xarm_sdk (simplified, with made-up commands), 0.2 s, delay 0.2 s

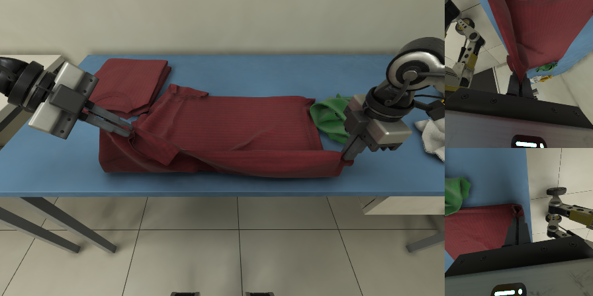R 402 -287 914, 0 0 -100, -100 -9 0, 3. L 393 189 999, 12 -66 -74, 84 -34 43, 3. Base. Head 0 50. Camera 117 0 1270, 64 0 -77, 0 -100 0
right.set_servo_cartesian([402.0, -286.6, 913.7, 179.8, 0.0, -85.1])
right.set_gripper_position(20)
left.set_servo_cartesian([392.9, 189.2, 998.9, 149.8, 30.7, 51.4])
left.set_gripper_position(21)
base.move(0.0, 0.0, 0.0)
head.move(0.1, 50.0)

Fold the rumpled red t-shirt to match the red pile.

right.set_servo_cartesian([420.4, -288.1, 900.0, 179.9, 0.0, -87.2])
right.set_gripper_position(8)
left.set_servo_cartesian([435.9, 187.2, 979.1, 156.1, 31.4, 59.3])
left.set_gripper_position(0)
base.move(0.1, 0.0, 0.0)
